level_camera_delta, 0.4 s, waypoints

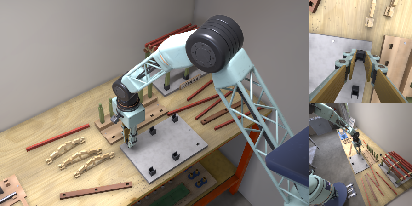R -73 1328 957, 0 100 0, -60 0 80, 21. Base. Camera 1379, 2 75 66, 100 -3 0

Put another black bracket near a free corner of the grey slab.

R499514499500500500479 B500500500
